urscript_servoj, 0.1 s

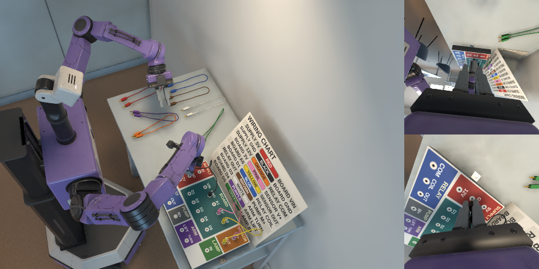R joints 146 34 41 108 -24 -85 106, 462 -169 88, -1 1 -100, 57 82 0, 10. L joints 133 57 70 111 -13 -74 -23, 433 85 216, 0 -70 -71, 100 0 0, 18. Torso joints 555. Base. Camera 206 -811 1454, 22 49 -84, 95 -32 6
servoj([2.5492, 0.5939, 0.7217, 1.8893, -0.4195, -1.4760, 1.8548]) # right
rq_move(227) # right
servoj([2.3276, 0.9969, 1.2159, 1.9422, -0.2262, -1.2941, -0.3957]) # left
rq_move(205) # left
set_torso([0.555])
set_base([0.000, 0.000, 0.0000])

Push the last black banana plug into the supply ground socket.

servoj([2.5468, 0.5939, 0.7206, 1.8906, -0.4234, -1.4714, 1.8544]) # right
rq_move(254) # right
set_base([0.000, 0.000, 0.0004])
